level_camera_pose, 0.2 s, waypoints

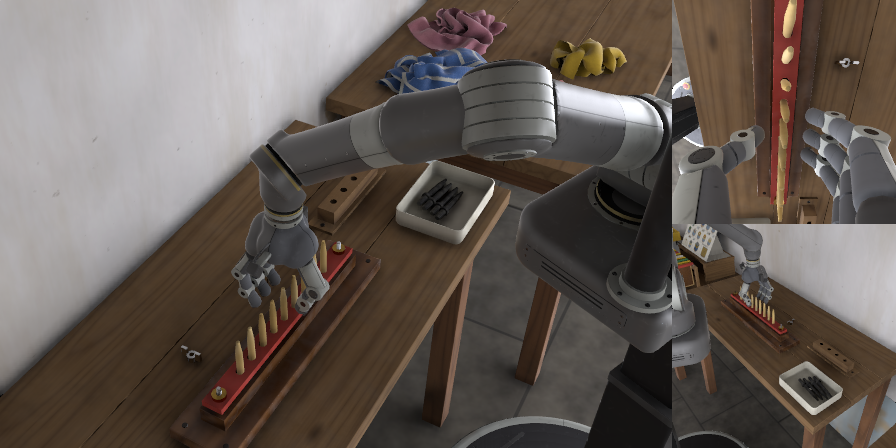R -81 1013 975, -4 100 1, -87 -4 49, 52, tips 0 -38 176, 30 36 178, 0 37 178, -30 36 178. Base. Camera 1965, 1 66 75, 100 -1 0
R480753494496600501413496549052t500500500i500500500m500500500r500500500 B500500500

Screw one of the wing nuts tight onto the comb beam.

R477738504497600502412497548052t500500499
